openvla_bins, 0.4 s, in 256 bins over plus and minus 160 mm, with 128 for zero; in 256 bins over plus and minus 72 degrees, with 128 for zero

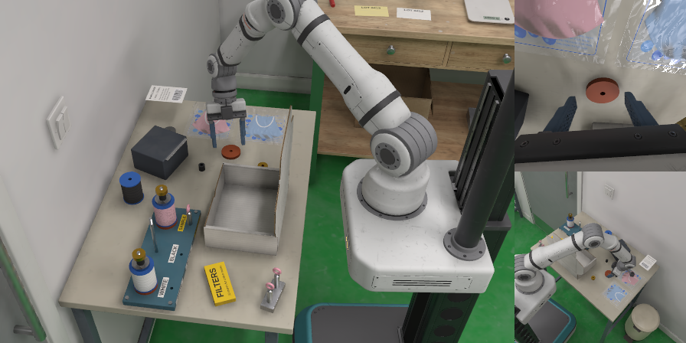R -83 -86 1734, 7 94 33, 99 -10 9, 72. Base. Camera 1182, 0 -72 -70

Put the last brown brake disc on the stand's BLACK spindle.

129 134 131 128 129 129 167 128 128 128
